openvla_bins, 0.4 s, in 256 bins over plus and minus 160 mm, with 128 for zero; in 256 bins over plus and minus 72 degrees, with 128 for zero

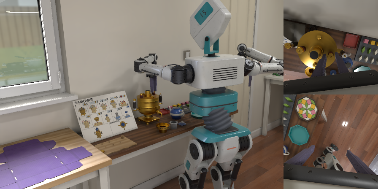R 717 -79 1907, 4 97 25, 80 13 -59, 128. L 93 -33 2057, 4 97 25, 55 -23 80, 34. Base. Camera 730, -4 -97 -25

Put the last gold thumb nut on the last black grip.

128 128 128 128 128 128 255 126 117 122 128 124 127 73 128 128 128
